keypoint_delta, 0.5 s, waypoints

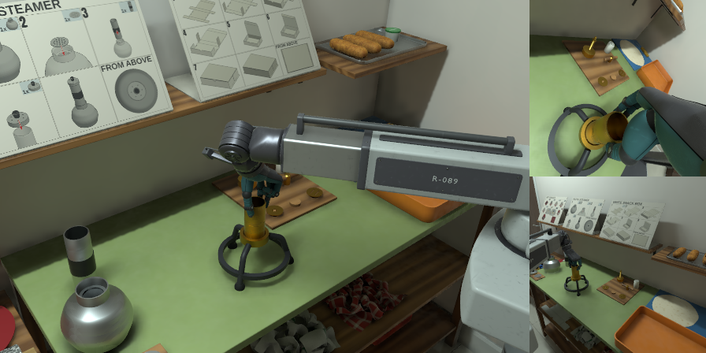R 0 728 1056, -2 99 -12, 53 12 84, 43, tips 10 17 122, 24 76 123, 6 74 123, -8 29 64, -17 31 56. Base. Camera 1709, 1 52 85, 100 -3 0

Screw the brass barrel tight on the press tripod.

R499502500495498494504500506t500495500i500505500m500505500r500500500l501500500 B500500500
